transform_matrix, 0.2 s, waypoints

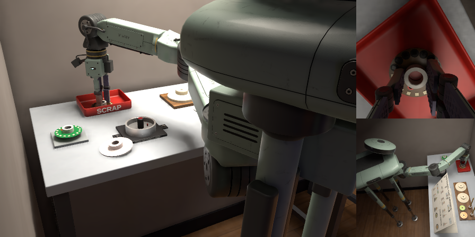R 850 -158 27, 0 0 -100, 55 -83 0, 28. Base. Camera -19 444 446, 59 -68 -43, -75 -66 1
matrix: 0.833 0.554 0.001 0.850 0.554 -0.833 0.001 -0.158 0.001 0.000 -1.000 0.027; gripper: 0.028
base: 0.000 0.000 0.000

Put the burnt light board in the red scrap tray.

matrix: 0.833 0.553 0.000 0.850 0.553 -0.833 0.001 -0.158 0.001 0.000 -1.000 0.026; gripper: 0.043
